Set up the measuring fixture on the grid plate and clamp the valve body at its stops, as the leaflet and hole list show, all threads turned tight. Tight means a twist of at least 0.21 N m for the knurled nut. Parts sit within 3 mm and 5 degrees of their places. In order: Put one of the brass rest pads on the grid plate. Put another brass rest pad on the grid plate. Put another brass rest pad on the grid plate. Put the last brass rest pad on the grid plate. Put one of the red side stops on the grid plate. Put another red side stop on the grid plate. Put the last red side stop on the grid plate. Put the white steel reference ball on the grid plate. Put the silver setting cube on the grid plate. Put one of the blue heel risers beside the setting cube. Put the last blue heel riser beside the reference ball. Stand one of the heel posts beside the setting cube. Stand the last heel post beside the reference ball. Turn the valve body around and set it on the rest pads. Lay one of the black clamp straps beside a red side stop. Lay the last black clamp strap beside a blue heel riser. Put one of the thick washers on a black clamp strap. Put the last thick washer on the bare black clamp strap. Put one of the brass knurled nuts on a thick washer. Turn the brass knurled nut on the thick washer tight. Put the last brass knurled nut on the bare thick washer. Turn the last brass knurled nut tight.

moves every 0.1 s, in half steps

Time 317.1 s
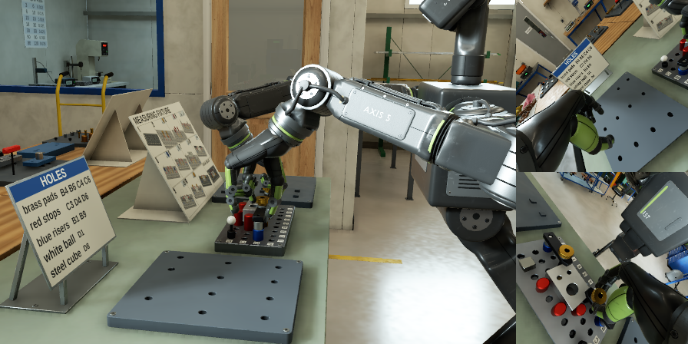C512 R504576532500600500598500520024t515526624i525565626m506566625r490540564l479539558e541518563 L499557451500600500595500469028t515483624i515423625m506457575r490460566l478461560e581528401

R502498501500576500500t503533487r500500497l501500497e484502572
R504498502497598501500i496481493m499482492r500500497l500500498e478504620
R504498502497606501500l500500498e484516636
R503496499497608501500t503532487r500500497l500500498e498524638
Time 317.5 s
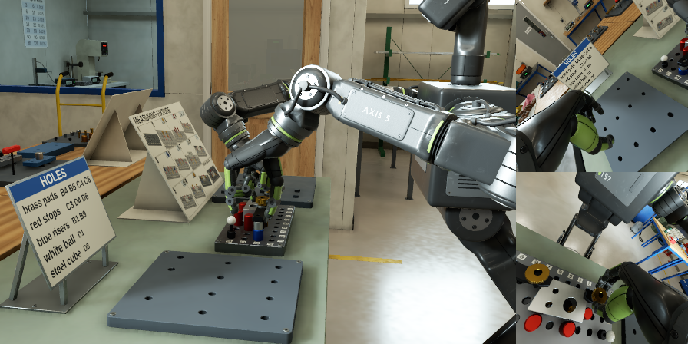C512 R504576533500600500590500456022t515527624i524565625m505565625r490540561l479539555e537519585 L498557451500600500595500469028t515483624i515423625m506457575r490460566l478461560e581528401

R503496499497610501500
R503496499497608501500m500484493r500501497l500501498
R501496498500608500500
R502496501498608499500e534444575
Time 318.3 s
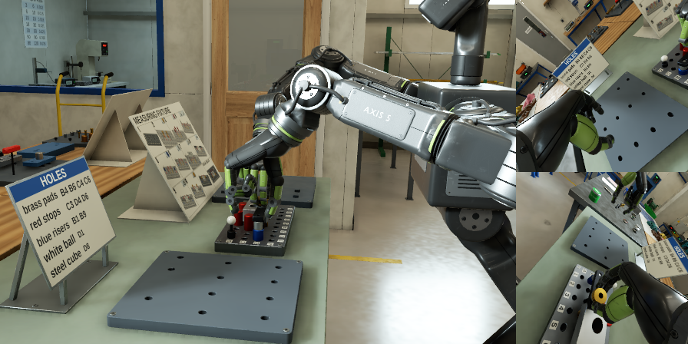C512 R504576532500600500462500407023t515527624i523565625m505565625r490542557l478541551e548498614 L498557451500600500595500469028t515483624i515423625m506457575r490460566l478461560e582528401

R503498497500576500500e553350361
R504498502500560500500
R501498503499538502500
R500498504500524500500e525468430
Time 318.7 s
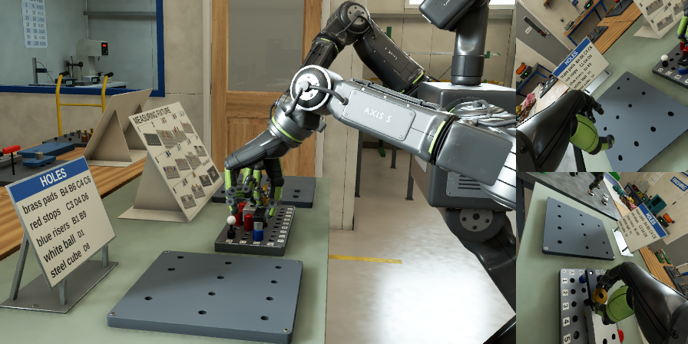C512 R504576532500600499427500432022t513527624i523564625m505565625r490542556l478541551e558474589 L499557450500600500595500469028t515483624i515423625m506457575r490460566l478461560e582528401

R500498504500520500500e515484458
R502498505500518500500e507492475
R503498503502518501500
R503498503502520501500
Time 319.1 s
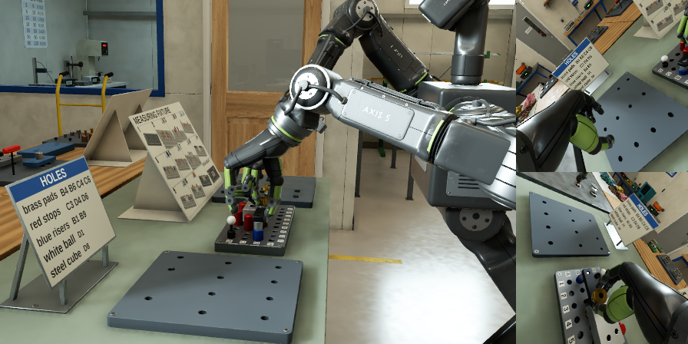C512 R504576532501600500419500442022t513527624i523564625m505565625r490542556l478541551e560472583 L498557451500600500595500469028t515483624i515423625m506457575r490460566l478461560e581528401

R503498503500520500500
R503498503500518500500t506532487
R503498503500518500500e493508510
R503498503499518502500
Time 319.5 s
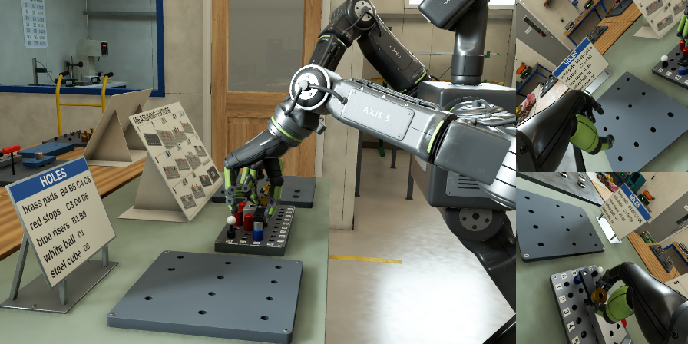C512 R504576532501600500413501451023t514527624i523565625m505565625r490542556l478541551e559473586 L498557451500600500595500469028t515483624i515423625m506457575r490460566l478461560e581528401

R503498503499518502500e491510509
R504498502500528500500e486514507
R503498499500560500500e473528505
R503498499500588500500e461544498
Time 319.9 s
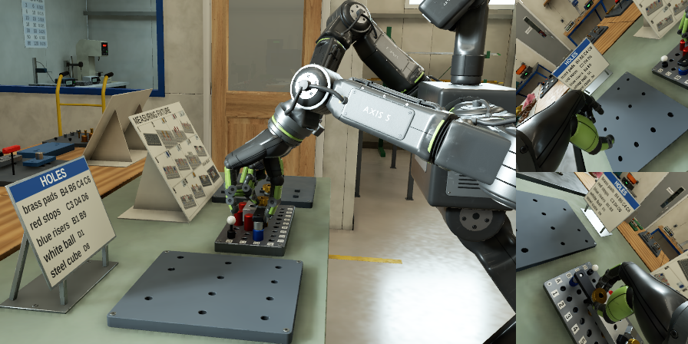C512 R504576532500600499403500477023t514527624i523565625m505565625r490542556l478541551e556476588 L498557451500600500595500469028t515483624i515423625m506457575r490460566l478461560e581528401

R504498500500592500500e456558491
R504498500500582500500e456562486
R504496500500570500500e461560484
R504496500501560498500e469554481
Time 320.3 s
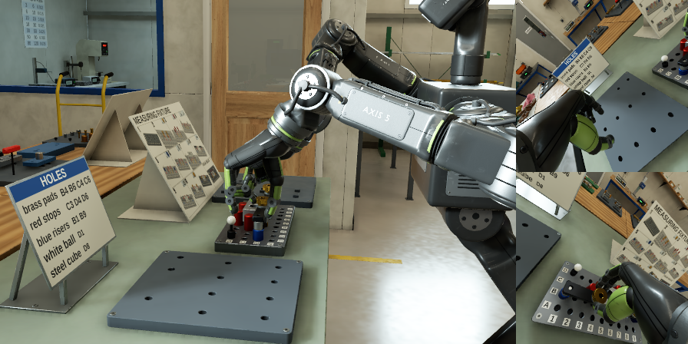C512 R504576532500600499407500537022t514527624i523565625m505566625r490542556l478541551e547488586 L498557451500600500595500469028t515483624i515423625m506457575r490460566l478461560e581528401

R504496502501556498500e472554480
R504496500500554500500e474554479
R504496500500554500500e476556480
R504496500500554500500e479560479
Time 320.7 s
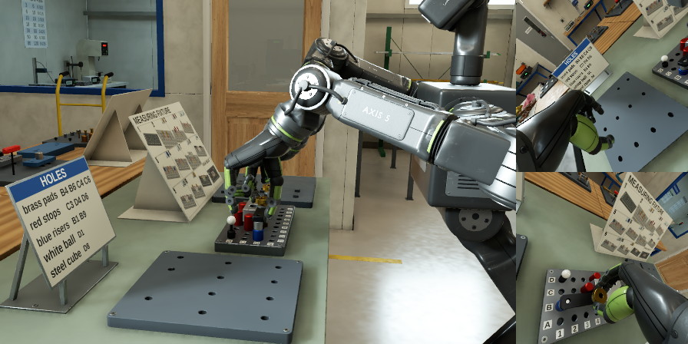C512 R503576532500600500430500571023t514528624i523565625m505566625r490542556l478541551e542500583 L498557451500600500595500469028t515483624i515423625m506457575r490460566l478461560e581528401

R504496500500554500500e481560478
R504496500498554499500e484560477
R504496500498554499500e488558474
R506496501501550498500e491556472
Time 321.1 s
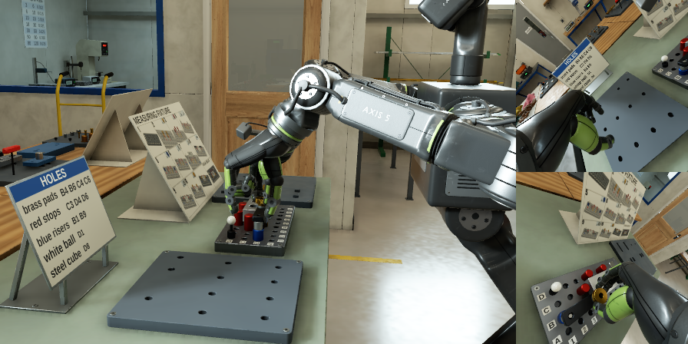C512 R503576532500600499463501593022t513528624i523565625m505566625r490542556l478541551e538512578 L498557451500600500595500469028t515483624i515423625m506457575r490460566l478461560e582528401

R506496501501536498500
R506496501500524500500
R506496501500520500500
R506496501498518499500t508532487m500482492
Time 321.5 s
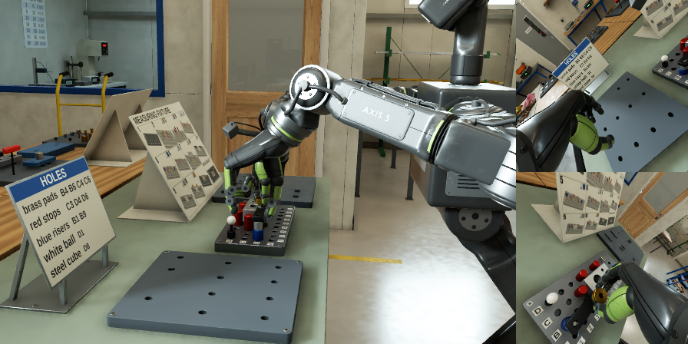C512 R503576532500600500484500599022t513528624i524564625m505566625r490542556l478541551e538517575 L498557451500600500595500469028t515483624i515423625m506457575r490460566l478461560e582528401

R506496501498518499500e503496484
R504496500498518499500
R504496500500518500500e505492480
R504498502500494500500e500502500
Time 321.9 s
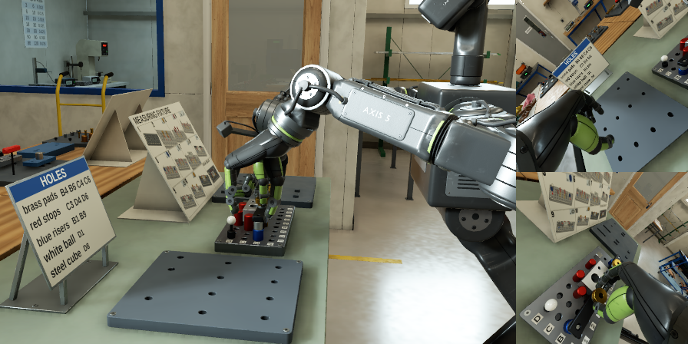C512 R503576532500600500497500600023t513527624i524564625m506566625r490542556l478541551e538517573 L498557451500600500595500469028t515483624i515423625m506457575r490460566l478461560e582528401

hold
hold
hold
hold
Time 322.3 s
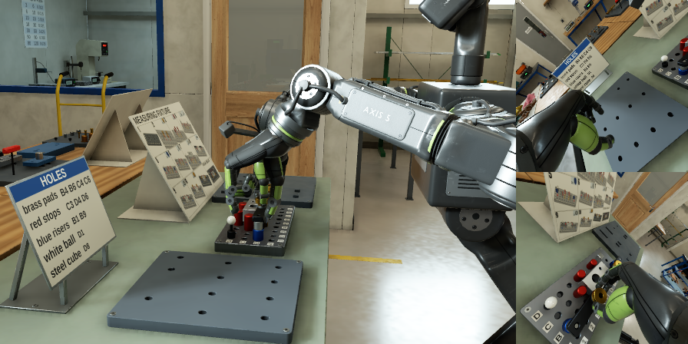C512 R503576532500600500491500600023t515527624i524565625m506565625r490542556l478541551e538517574 L498557451500600500595500469028t515483624i515423625m506457575r490460566l478461560e581528401

R504496502500506500500
R504496502500512500500e504492486
R504496502500518500500
R504496502500522500500e505494480
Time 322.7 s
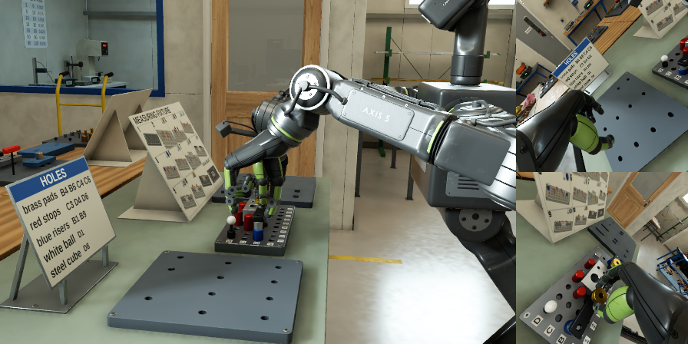C512 R503576532500600500501500600023t513527624i524564625m506566625r490542556l478541551e538516573 L498557451500600500595500469028t515483624i515423625m506457575r490460566l478461560e581528401

R505496503498524499500
R505496503498524499500e503496479
R506496501500518500500t509533487
R506496501500512500500
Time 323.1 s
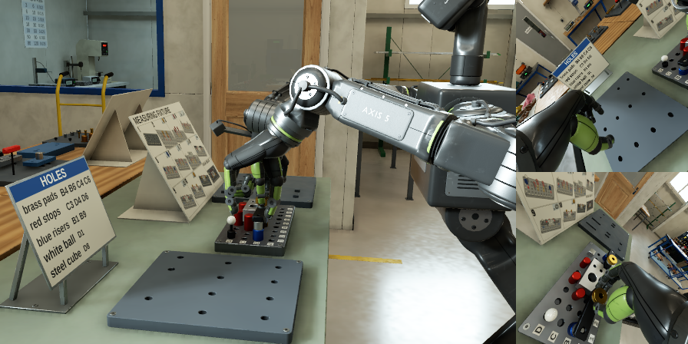C512 R503576532500600500514500599023t513527624i524564625m506566625r490542556l478541551e539515570 L498557451500600500595500469028t515483624i515423625m506457575r490460566l478461560e581528401

R506496501500508500500
Re504494491
hold
hold
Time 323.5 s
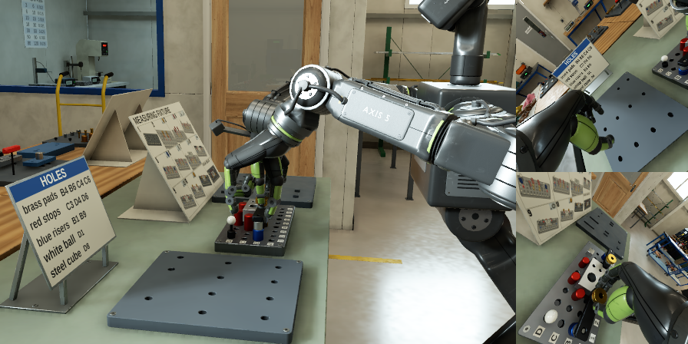C512 R503576532500600500517500599023t513527624i524564625m506566625r490542556l478541551e539515569 L498557451500600500595500469028t515483624i515423625m506457575r490460566l478461560e582528401

Rt507525491i498486495m500486494
R504494502t502509498i499495499m500495499
Rt500499500i500501500m500501500
R504492502t500497500i499503500m499503500
R504490502t500496500i499505500m500505500
R504488502t501485500i500516500m500516499r500500503l500500503
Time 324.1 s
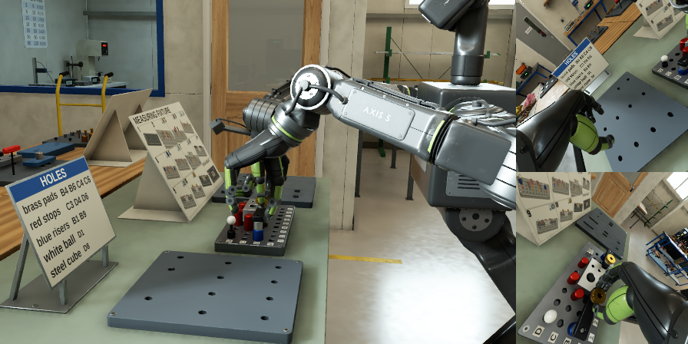C512 R504575532500600500517500599030t513524624i524568626m506569626r490542556l478541551e540514569 L499557451500600500595500469028t515483624i515423625m506457575r490460566l478461560e581528401

R504480502t502479500i500524499m500520499r500499504l500499503e505484494
R504470506500498500500t502484500i500517499r500498507l501498506e506474496
R508460521500486500500m500507500r500499504l500499503e505462522
R514454542500472500500r500500503l500500503e500464557
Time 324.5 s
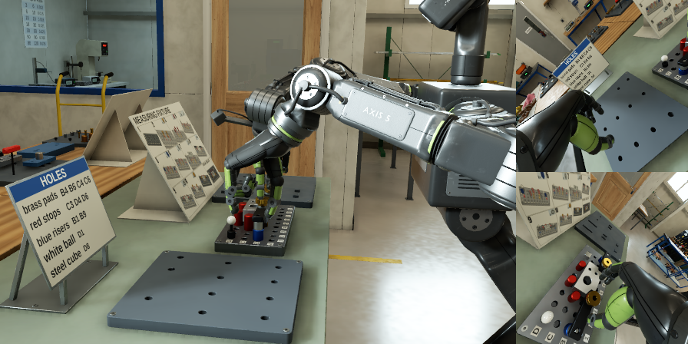C512 R504570533500600500515500599069t515505624i524589625m506588625r490541562l479540556e540509571 L498557451500600500595500469028t515483624i515423625m506457575r490460566l478461560e581528401

R520454558500456500500r500500502l500500502e500464581
R523460565500442500500r500500502e508460594
R522464567500436500500r500500502l501500502e521444593
R522468567500436500500r500500502e540424586
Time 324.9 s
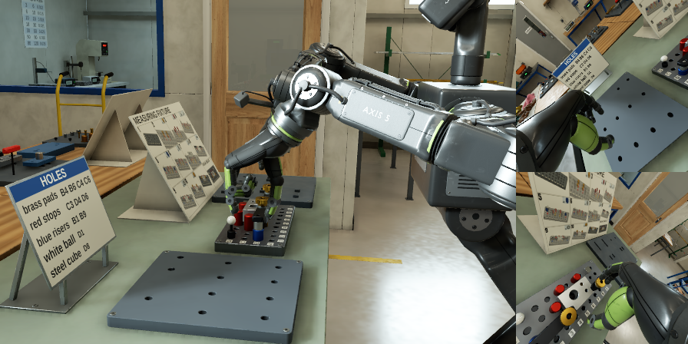C512 R508561547500600499473500596070t515504624i524590625m506589625r490541565l478540558e542499591 L498557451500600500595500469028t515483624i515423625m506457575r490460566l478461560e581528401

R524470568503436499500r500499501l500500501e550428587
R526470569503436499500e552454599
R524468568501436498500e551478609
R523468570500436500500e557492616
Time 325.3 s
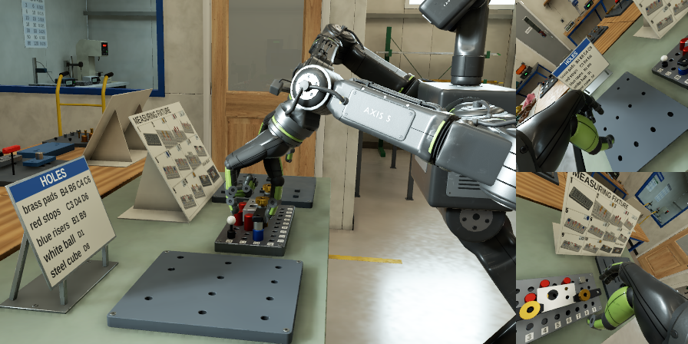C512 R512554561500600500432500573070t515504624i524590625m506589625r490540566l478539559e553488613 L499557451500600500595500469028t515483624i515423625m506457575r490460566l478461560e581528401

R523470570500436500500e564510620
R524470568500436500500e570530620
R524470568501436498500e581540616
R523470570501436498500e590544605
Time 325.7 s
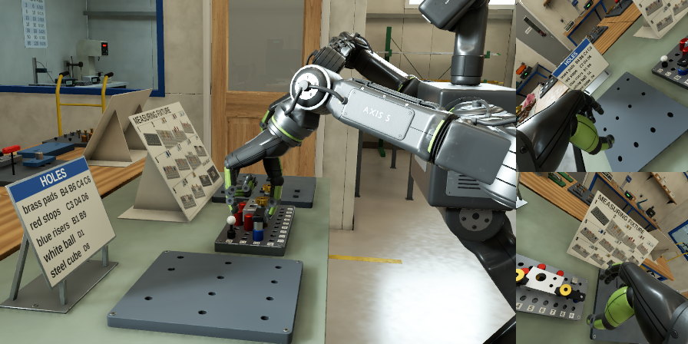C512 R517548576500600500406500533070t515504624i524590625m506589625r490540566l478539559e569493639 L498557451500600500595500469028t515483624i515423625m506457575r490460566l478461560e581528401

R523470570500434500500e595552594
R522470567500438500500e592552577
R520476558500448500500
R513480543500462500500
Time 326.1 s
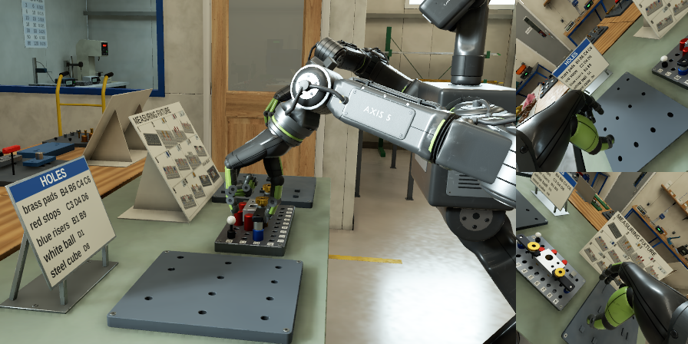C512 R521543590500600499401500489070t515504624i524590625m506589625r490540566l478539559e587503656 L499557451500600500595500469028t515483624i515423625m506457575r490460566l478461560e581528401

R509488524500480500500
R505494509
R504498502
hold
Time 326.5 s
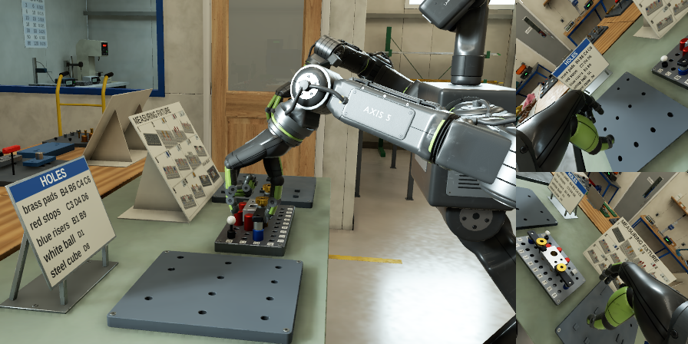C512 R522541593500600499402500480070t515504624i524590625m506589625r490540566l478539559e591506659 L498557451500600500595500469028t515483624i515423625m506457575r490460566l478461560e581528401

hold
hold
hold
hold
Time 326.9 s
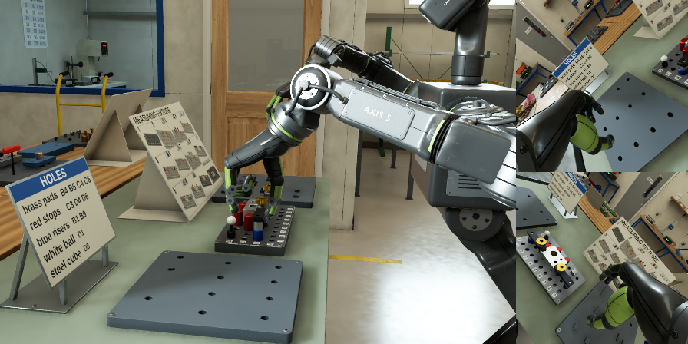C512 R522541593500600499402500480070t515504624i524590625m506589625r490540566l478539559e591506659 L498557451500600500595500469028t515483624i515423625m506457575r490460566l478461560e581528401

hold
hold
hold
hold
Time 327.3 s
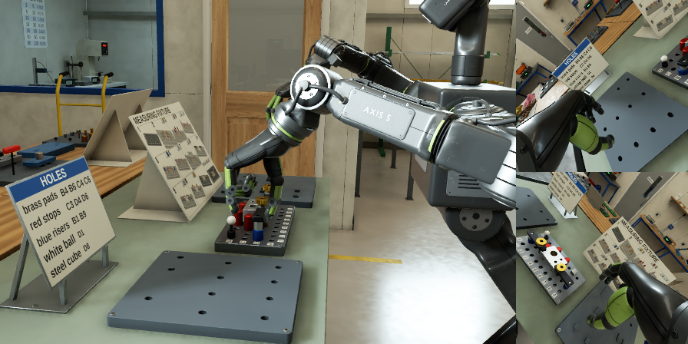C512 R522541593500600499402500480070t515504624i524590625m506589625r490540566l478539559e591506659 L498557451500600500595500469028t515483624i515423625m506457575r490460566l478461560e581528401

done
